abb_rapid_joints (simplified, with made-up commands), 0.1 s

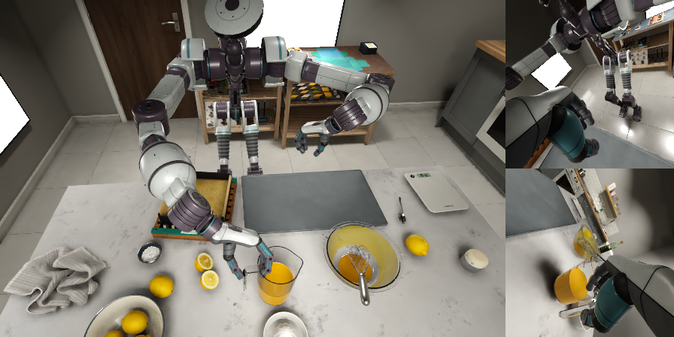R joints 120 17 -94 43 133 -50 -92, 1042 -16 146, 50 14 -85, -7 99 12, 43, tips 20 30 153, 30 92 154, 7 94 155. L joints 110 62 -70 106 128 -99 -80, 576 272 179, -1 -1 -100, 65 76 -1, 31, tips 21 -32 153, 30 -83 155, 6 -83 154. Torso joints 425. Base. Camera 1417 -45 913, -72 7 -70, 10 100 0
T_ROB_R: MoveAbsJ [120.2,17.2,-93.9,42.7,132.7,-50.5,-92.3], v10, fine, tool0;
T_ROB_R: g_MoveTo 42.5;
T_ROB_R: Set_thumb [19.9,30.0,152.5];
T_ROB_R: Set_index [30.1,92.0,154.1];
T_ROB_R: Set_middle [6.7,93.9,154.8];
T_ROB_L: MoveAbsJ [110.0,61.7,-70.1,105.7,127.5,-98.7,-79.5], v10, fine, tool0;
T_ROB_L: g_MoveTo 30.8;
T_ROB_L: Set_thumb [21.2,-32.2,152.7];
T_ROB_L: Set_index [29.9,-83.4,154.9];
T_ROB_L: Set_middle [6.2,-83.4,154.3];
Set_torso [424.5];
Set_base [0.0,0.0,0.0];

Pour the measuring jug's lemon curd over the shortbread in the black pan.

T_ROB_R: MoveAbsJ [121.0,18.5,-93.2,44.5,132.9,-50.7,-91.2], v150, fine, tool0;
T_ROB_R: g_MoveTo 27.6;
T_ROB_R: Set_thumb [25.7,61.1,143.4];
T_ROB_R: Set_index [29.7,72.7,149.4];
T_ROB_R: Set_middle [6.3,80.3,150.9];
T_ROB_L: MoveAbsJ [109.6,61.8,-70.3,105.9,127.4,-98.4,-79.7], v20, fine, tool0;
T_ROB_L: g_MoveTo 30.5;
T_ROB_L: Set_thumb [21.1,-31.8,152.7];
T_ROB_L: Set_index [29.9,-83.3,154.9];
T_ROB_L: Set_middle [6.3,-83.5,154.3];
Set_torso [427.5];
Set_base [0.0,-0.1,0.0];
